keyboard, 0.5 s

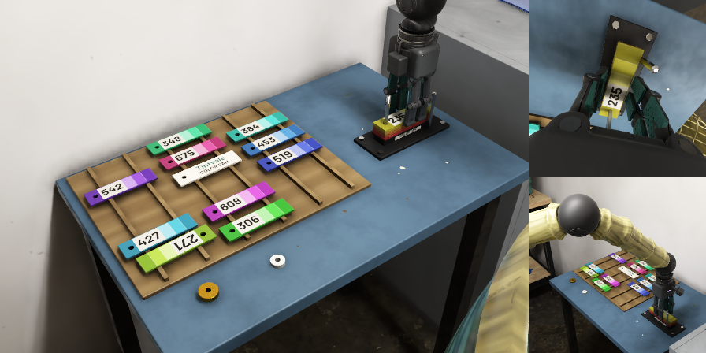R 255 658 991, 0 100 -1, 55 -1 -84, 40. Base. Camera 1500, -2 64 77, 100 3 0

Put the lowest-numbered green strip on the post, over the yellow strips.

> r20
